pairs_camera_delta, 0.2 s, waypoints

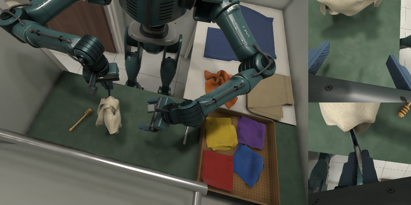R -185 -67 576, -5 36 93, -99 11 -10, 10. L -31 47 561, -64 8 76, 29 -89 34, 99. Base. Camera 1530, 5 -36 -93

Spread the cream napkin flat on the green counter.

R: position x=+0 y=+0 z=+0 rotation rx=-0.1 ry=+0.0 rz=-0.1 grip=-10 | L: position x=-3 y=-1 z=+0 rotation rx=+0.1 ry=-1.3 rz=-0.6 | base forward=+0 left=+0 turn_left=+0.0
